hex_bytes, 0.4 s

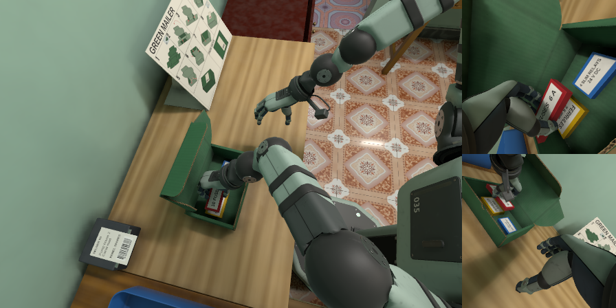R 85 559 344, -3 99 -11, -100 -2 9, 70, tips 13 -2 105, 18 80 106, 3 80 105, -10 81 102. L -94 625 152, -9 95 -31, 95 -1 -30, 38, tips 14 -8 104, 17 -58 105, 4 -59 105, -11 -54 102. Base. Camera 1510, -7 92 40, 100 7 0

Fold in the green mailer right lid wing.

77AA0285F793B6A7FD2238008008008008008008008008008008008008BD7D0A40800800800B66800800800800800800800800800800800800800800800
